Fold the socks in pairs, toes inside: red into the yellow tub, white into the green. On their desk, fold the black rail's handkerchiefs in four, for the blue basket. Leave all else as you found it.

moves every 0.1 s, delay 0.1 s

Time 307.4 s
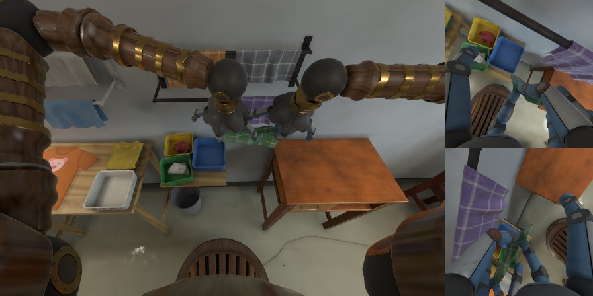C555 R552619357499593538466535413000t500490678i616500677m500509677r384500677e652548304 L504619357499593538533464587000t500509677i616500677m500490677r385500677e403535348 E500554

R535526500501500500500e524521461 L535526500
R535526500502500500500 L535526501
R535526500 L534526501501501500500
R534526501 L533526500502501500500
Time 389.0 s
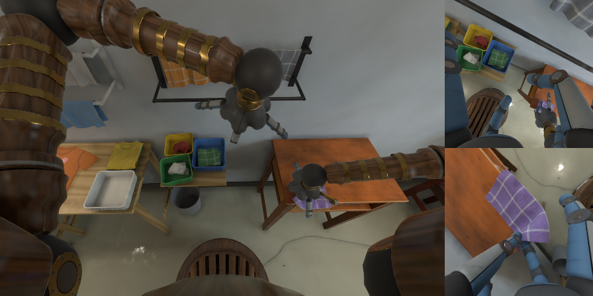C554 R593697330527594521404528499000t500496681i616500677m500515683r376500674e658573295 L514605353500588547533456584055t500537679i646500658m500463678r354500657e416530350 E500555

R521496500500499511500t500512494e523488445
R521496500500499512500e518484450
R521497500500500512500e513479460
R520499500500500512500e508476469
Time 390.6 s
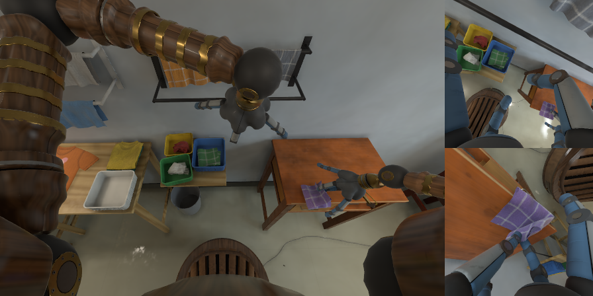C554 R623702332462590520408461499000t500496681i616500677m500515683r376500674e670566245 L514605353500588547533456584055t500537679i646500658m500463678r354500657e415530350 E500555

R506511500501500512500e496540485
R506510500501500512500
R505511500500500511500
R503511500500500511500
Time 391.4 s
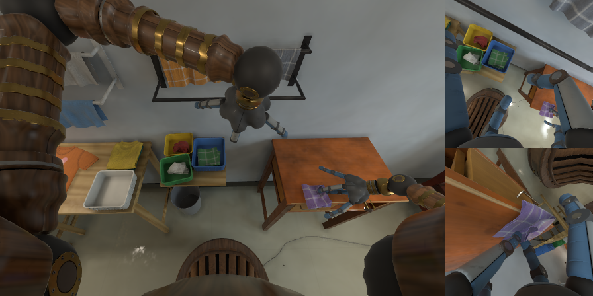C554 R626710332437575521424436499000t500496681i616500677m500515683r376500674e666593234 L514604353500588547533456584055t500537679i646500658m500463678r354500657e415529350 E500554

R499499499500500499500
R499499499
R500499499
R502499498
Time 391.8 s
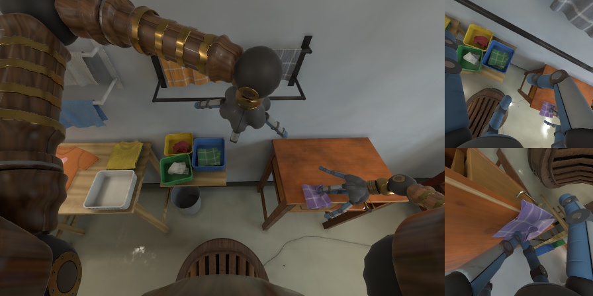C554 R626709332437575521423436499000t500496681i616500677m500515683r376500674e666593234 L514604353500588547533456584055t500537679i646500658m500463678r354500657e415529350 E500554

R504499498
R505499498
R504499499e500499504
hold
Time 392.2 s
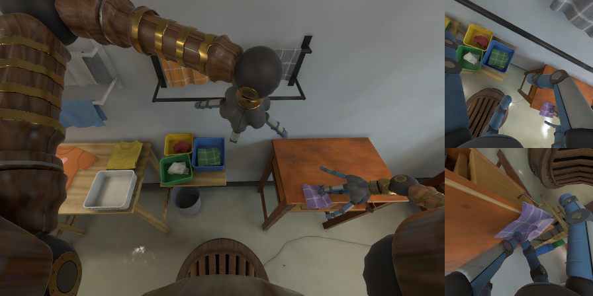C554 R628709332437575521423436499000t500496681i616500677m500515683r376500674e666593234 L514604353500588547533456584055t500537679i646500658m500463678r354500657e415529350 E500554

hold
R499499499
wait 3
Rt500506497i506500497m500485491
R499498499t500489500i519500490m500502495r487500491
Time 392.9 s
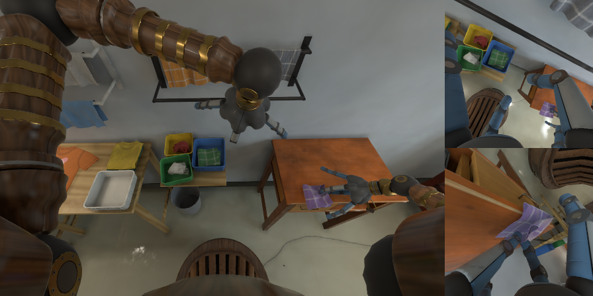C554 R629710332437575521423436499000t500496681i616500677m500515683r376500674e666593234 L514605353500588547533456584055t500537679i646500658m500463678r354500657e415530350 E500554

Rt500477499i522500487m500519499r480500485
Rt500476498i520500487m499519498
Rt500481499i515500489
Rt500490499m500506499r491500492
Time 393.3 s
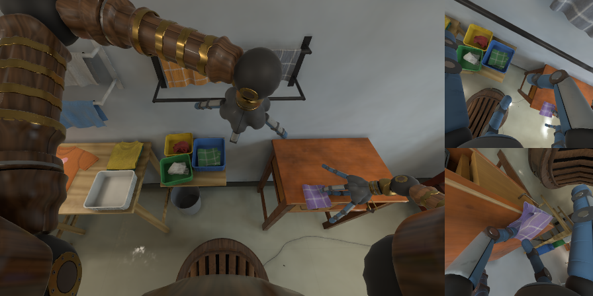C554 R629710332437575521423436499029t500477680i636500665m500526680r362500664e666593234 L514605353500588547533456584055t500537679i646500658m500463678r354500657e415530350 E500554

Rt500492500r495500496
Rt500492501r495500496
Rt500492501i502500498r498500498
hold
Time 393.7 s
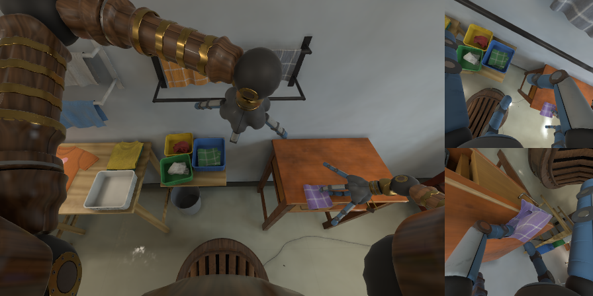C554 R629709332437575521423436499041t500471677i644500659m500532679r355500658e666593234 L514605353500588547533456584055t500537679i646500658m500463678r354500657e415530350 E500554

R500499499t500492503r499500498
R501498499i503500497r497500497
R503498499r496500496
R506498499t500493503
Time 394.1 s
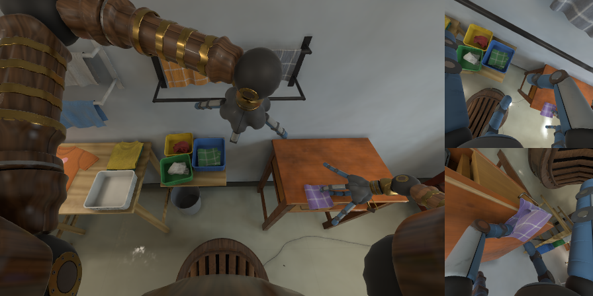C554 R629709332437575521423436499044t500468677i644500660m500532679r357500661e666592234 L514605353500588547533456584055t500537679i646500658m500463678r354500657e415530350 E500554

R508497499t500494503
R510497499t500495503
R513496499
R516495499t500498502e501499505
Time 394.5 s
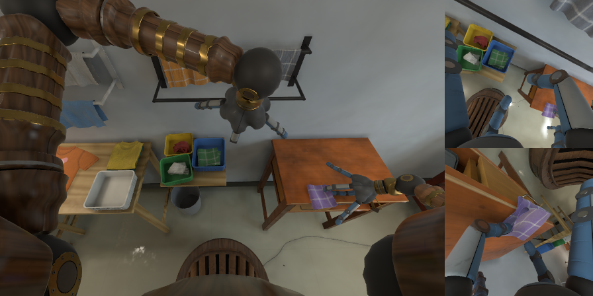C554 R633708332437575521423436499047t500465680i644500660m500532679r357500660e666592234 L514605353500588547533456584055t500537679i646500658m500463678r354500657e415530350 E500554

R517494499
R517492500t500503499
R516489500t500504498
R515485500t500504498
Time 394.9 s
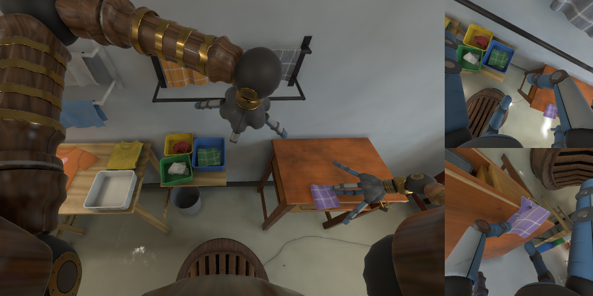C554 R641705332437575521423436499048t500465681i644500660m500532679r357500660e666591234 L514605353500588547533456584055t500537679i646500658m500463678r354500657e415530350 E500554

R513481499e503489503
R511478499
R507484499t500501500
hold
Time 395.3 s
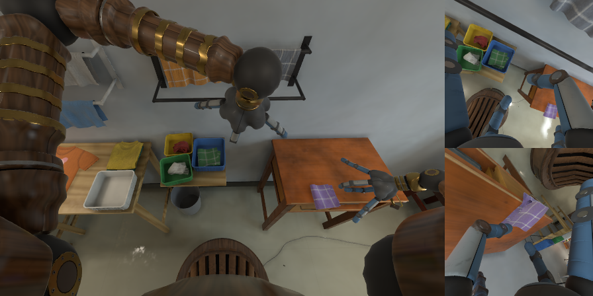C554 R647697332437575521423436499045t500467679i644500660m500532679r357500660e667586233 L514605353500588547533456584055t500537679i646500658m500463678r354500657e415530350 E500554

hold
hold
R502490501501498498500 L507510491501500500500
R505481503503496496500 L515520484502500499500
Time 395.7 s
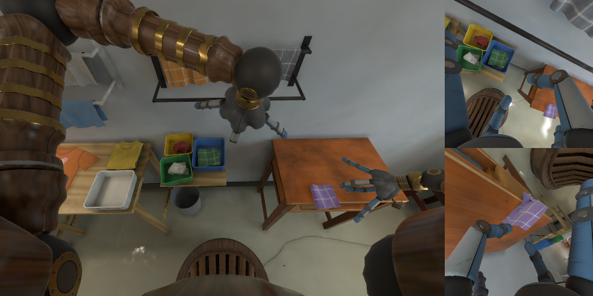C554 R647697332437575520423436499044t500468679i644500660m500532679r357500660e667586233 L514605353500588547533456584055t500537679i646500658m500463678r354500657e415530350 E500554

R507477503504495495500e503483501 L519525481503500499500
R505476504503495495500e503481503 L519526480503500499500
R504474505503495495500e503480504 L519526480503501499500
R503474505504495495500e502482501 L519526481503501499500
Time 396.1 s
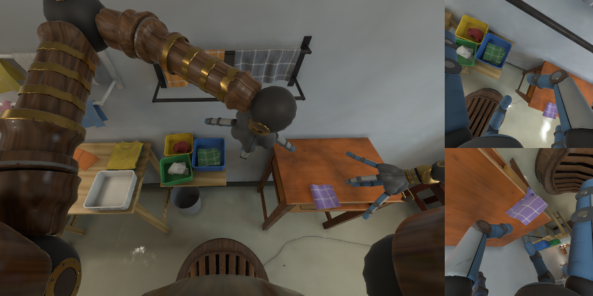C554 R650687334442579520419443490044t500468679i644500660m500532679r357500660e668579233 L523616345500586550532452582055t500537679i646500658m500463678r354500657e428534353 E500554

R503472505504494495500e502482502 L519526481503500499500
R502470505504494494500e501480502 L520526480502500499500e539517503
R501469506504494494500e501480501 L521526481503500499500e540516502
R500467506504494494500e501480501 L521525483503500498500
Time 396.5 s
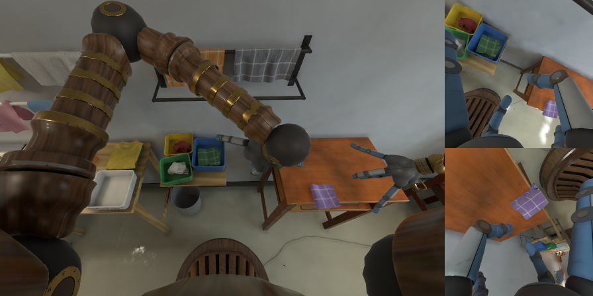C554 R652675336447583520415451480044t500468679i644500660m500532679r357500660e669569232 L532628337501584554532449580055t500537679i646500658m500463678r354500657e445541355 E500555

R498467506505493493500e500476502 L521526483503500498500
R496464508506492492500e499473500 L521525485503500499500
R494461509506491492500e498473500 L520525485503501499500
R492459509506491491500e498474502 L520524485502501498500
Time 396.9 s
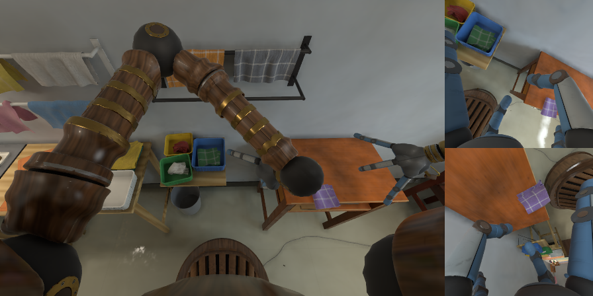C554 R651660340455587521413463467044t500468679i644500660m500532679r357500660e669557231 L541640331502582558531444577055t500537679i646500658m500463678r354500657e462549354 E500554

R490458509506491491500e497474502 L520524485502500498500
R488457510507490491500e496473502 L520523486503500499500
R486457511507490491500e494470502 L520523486503501499500
R485456512507491491500e493469503 L521522487503501498500
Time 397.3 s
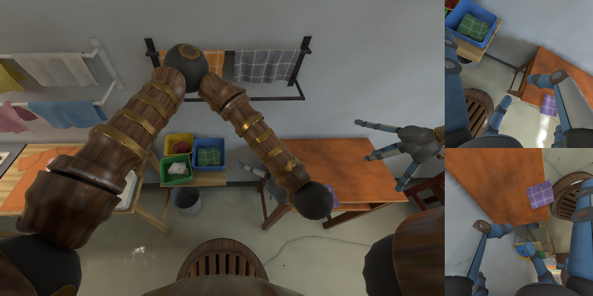C554 R648642345465591523415479451044t500468679i644500660m500532679r357500660e667543231 L551651325504579561530441575055t500537679i646500658m500463678r354500657e476558350 E500554

R483456511507491491500e493473503 L521523488503500498500
R483456512507490490500e493475503 L521523488503500499500
R482458512506490491500e493477504 L522522488503500499500
R480459512506491492500e496488502 L522522489503500498500
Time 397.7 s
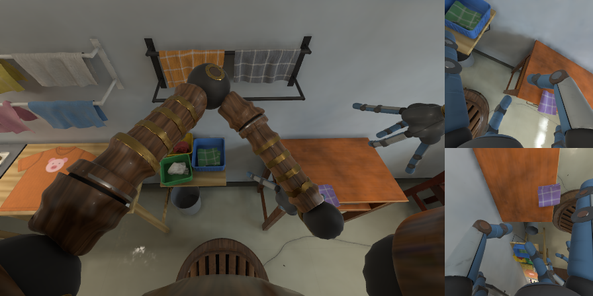C554 R641624351475593528422498438044t500468679i644500660m500532679r357500660e663529231 L561661320504576565529437572055t500537679i646500658m500463678r354500657e489566345 E500554

R478459513506492492500e502506501 L522522489503501498500
R475459513505492493500e508521504 L522521489503501498500
R472459514505493494500e508519510 L522520489503500498500
R469459514505493494500e506514515 L522519489
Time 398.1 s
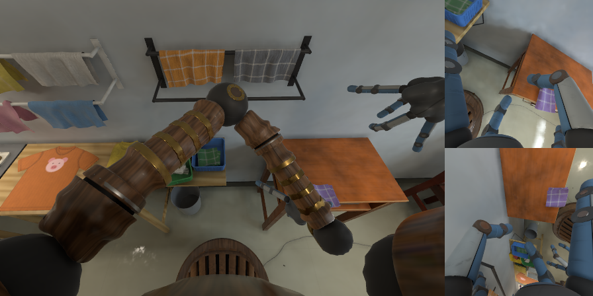C554 R632606357482593532431512429044t500468679i644500660m500532679r357500660e663527232 L571671316506573568528433569055t500537679i646500658m500463678r354500657e501574338 E500555

R465459514505493493500e506514521 L521520489502501499500
R463460515505493493500e504508526 L520519490503501499500
R462462516505493493500e502503530 L521518491503500498500
R462466515505493494500e500502533 L523518492503500498500
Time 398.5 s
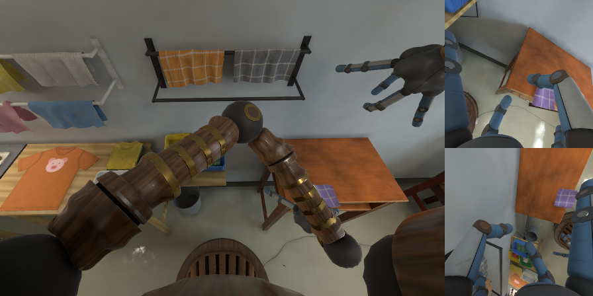C554 R618588365489592538440525424044t500468679i644500660m500532679r357500660e664530240 L581679312507570571527430566055t500537679i646500658m500463678r354500657e510581329 E500554

R463470516505493494500 L523519492502501499500
R463473517504493494500e496494535 L523519494502501499500
R464476517504494494500e496501539 L523519495503501498500
R465481518504494494500e494497536 L524519497
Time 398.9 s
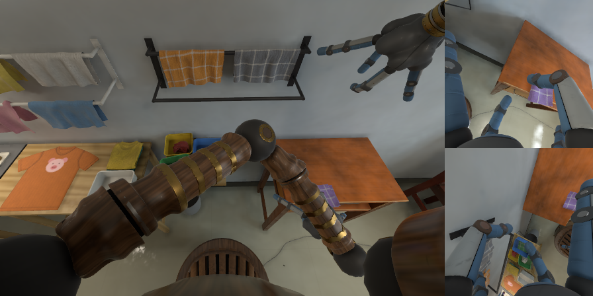C554 R602575372494590543452535420044t500468679i644500660m500532679r357500660e663527255 L592688310507567574526428564055t500537679i646500658m500463678r354500657e518588319 E500554

R467484519504495496500e490489532 L525519498502500499500
R468486520503497497500e489489532 L525518498502500498500
R469487521502498498500e490503540 L526519497502501498500
R468489522502498498500e490508542 L527519498
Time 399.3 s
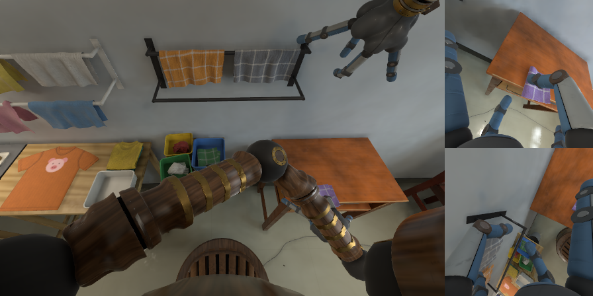C554 R589569382497589546459541419044t500468679i644500660m500532679r357500660e659523270 L603697309508565576525425561055t500537679i646500658m500463678r354500657e525595308 E500554

R469491524502497498500 L527519499501501499500
R470491524502497498500e485504539 L527517500502501499500
R471492523502498498500e486512540 L525517499502501498500
R472494523502498498500 L526517499
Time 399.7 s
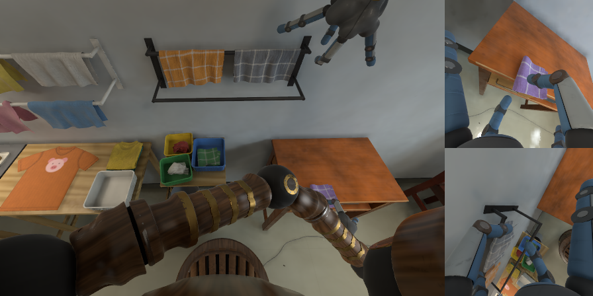C554 R576565393498588548463544418044t500468679i644500660m500532679r357500660e653524288 L615705309508563578525423559055t500537679i646500658m500463678r354500657e531603294 E500554

R473496523502498498500 L525517499501501499500
R475497520502499498500 L523515499501501499500
R484497512502499499500 L514508499
hold
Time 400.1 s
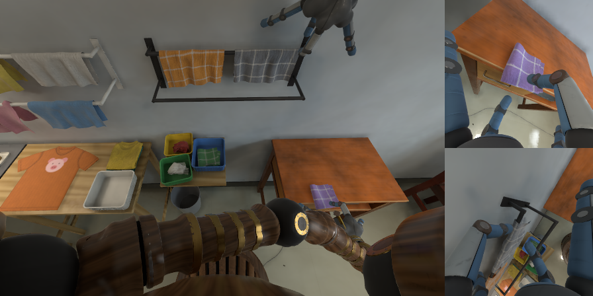C554 R565564403499587549466546418044t500468679i644500660m500532679r357500660e644524303 L626713309509561578524422558055t500537679i646500658m500463678r354500657e534611275 E500554

R499499499501500500500 L500499500
hold
hold
L498502502
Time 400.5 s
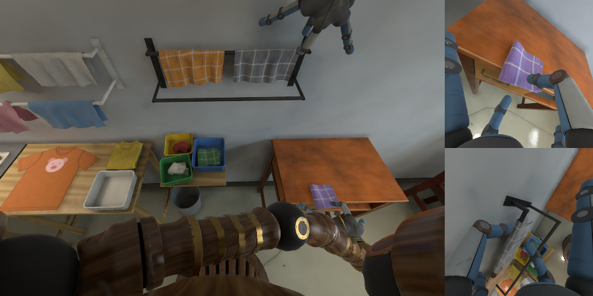C554 R565564403499587550467547418044t500468679i644500660m500532679r357500660e644524304 L626713309510561578524422558055t500537679i646500658m500463678r354500657e534612273 E500555

L498505505
R499499498 L499507507501500499500
L499506509
L499504510
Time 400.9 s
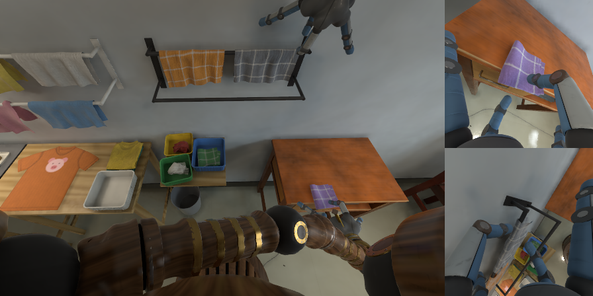C554 R565564403499587550467547418044t500468679i644500660m500532679r357500660e644524304 L627716312510561579524422558055t500537679i646500658m500463678r354500657e534614272 E500554

L499502511
L498501511
L498500511
L498499510
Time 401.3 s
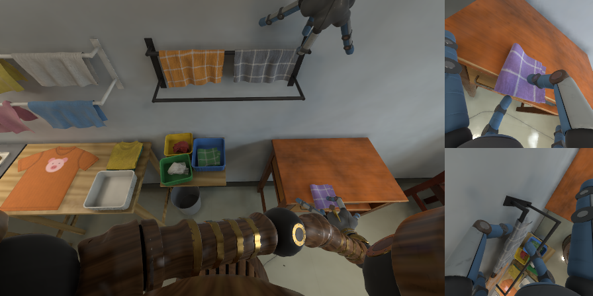C554 R565564403499587550467547418044t500468679i644500660m500532679r357500660e644524304 L627717317510561579524422557055t500537679i646500658m500463678r354500657e533616271 E500555

L498499509
L498499506
hold
hold
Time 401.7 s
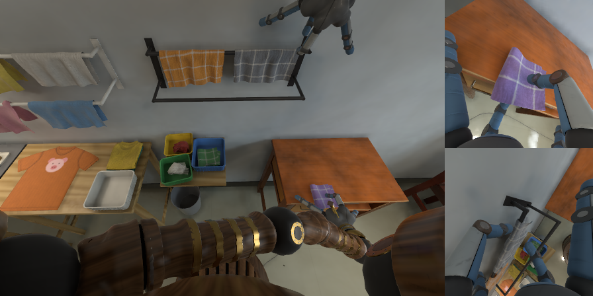C554 R565564403499587550467547418044t500468679i644500660m500532679r357500660e644524304 L627718321510561579524422557055t500537679i646500658m500463678r354500657e533616272 E500554

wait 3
L498497499
L497497499
hold
hold
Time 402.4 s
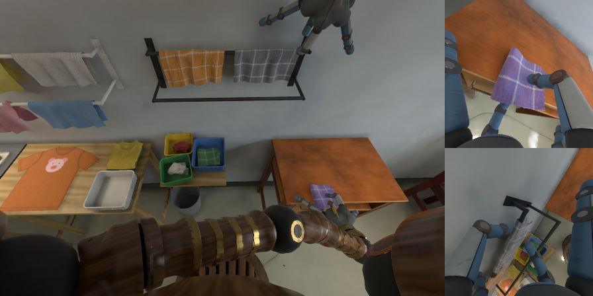C554 R565564403499587550467547418044t500468679i644500660m500532679r357500660e644524304 L627717321510561579524422557055t500537679i646500658m500463678r354500657e533616273 E500554

hold
L498497498499500500500t500495500m500504500
L499496497
L499496496t500495500m500504500
